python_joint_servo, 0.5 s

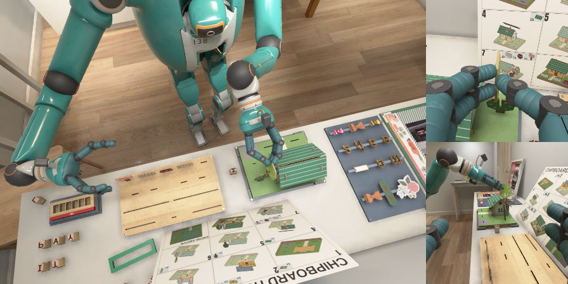R joints 9 52 25 69 139 -94 3, 396 -449 1006, 41 91 6, 91 -41 5, 104, tips 0 -61 146, 12 60 147, -12 60 147. L joints 50 -2 -34 95 -17 -81 129, 584 -61 983, 87 -9 -48, -14 -99 -6, 0, tips 0 7 145, 12 -8 146, -12 -8 146. Torso joints 483. Base. Camera 657 -251 1524, -33 14 -93, 47 88 -3
right.servo_j([0.155, 0.899, 0.428, 1.213, 2.426, -1.644, 0.048])
right.gripper.move(0.104)
right.move_thumb(0.000, -0.061, 0.146)
right.move_index(0.012, 0.060, 0.147)
right.move_middle(-0.012, 0.060, 0.147)
left.servo_j([0.875, -0.028, -0.592, 1.657, -0.301, -1.418, 2.244])
left.gripper.move(0.000)
left.move_thumb(0.000, 0.007, 0.145)
left.move_index(0.012, -0.008, 0.146)
left.move_middle(-0.012, -0.008, 0.146)
torso.move(0.483)
base.move(0.000, 0.000, 0.000)

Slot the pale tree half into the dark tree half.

right.servo_j([0.156, 0.899, 0.427, 1.211, 2.426, -1.645, 0.048])
left.servo_j([0.832, -0.020, -0.609, 1.660, -0.303, -1.361, 2.250])
left.move_thumb(0.000, -0.010, 0.136)
left.move_index(0.012, 0.005, 0.140)
left.move_middle(-0.012, 0.006, 0.140)
